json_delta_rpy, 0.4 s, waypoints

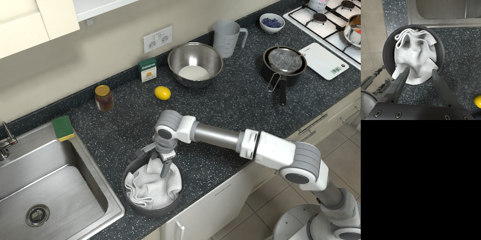R 499 380 132, 10 8 -99, 98 -15 9, 60. Camera 76 655 1059, 46 -38 -80, -59 -81 5

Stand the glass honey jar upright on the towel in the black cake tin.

{"arm": {"position": {"x": 108.5, "y": -15.7, "z": 5.7}, "rotation": {"roll": 25.6, "pitch": -17.8, "yaw": -24.3}, "grip": 0.82}}
